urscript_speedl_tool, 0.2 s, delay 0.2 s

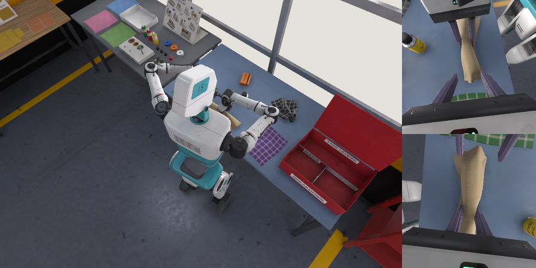R 47 1474 976, -10 99 10, 71 0 70, 32. L -46 1420 1076, 30 91 -30, -71 0 -70, 70. Base. Camera 1489, -7 87 48, 100 8 0

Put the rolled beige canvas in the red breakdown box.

speedl(in_tool([0.003, 0.000, -0.022, -0.01, -0.08, 0.00]), a=5) # right
rq_move(210) # right
speedl(in_tool([-0.050, 0.002, -0.032, 0.00, 0.00, 0.00]), a=5) # left
rq_move(115) # left
set_base([0.000, 0.000, 0.00])
